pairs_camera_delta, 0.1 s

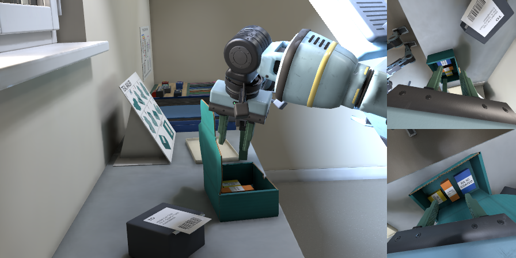R 127 60 1168, -5 99 13, -13 12 -98, 64. L 84 24 946, -6 79 60, -94 -25 23, 40. Base. Camera 1282, -4 -97 -23

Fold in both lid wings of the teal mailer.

R: position x=+8 y=-40 z=+51 rotation rx=-5.5 ry=+15.1 rz=-2.1 | L: position x=-12 y=+2 z=+5 rotation rx=+5.5 ry=-13.2 rz=-10.4 | base forward=+0 left=+0 turn_left=+0.0
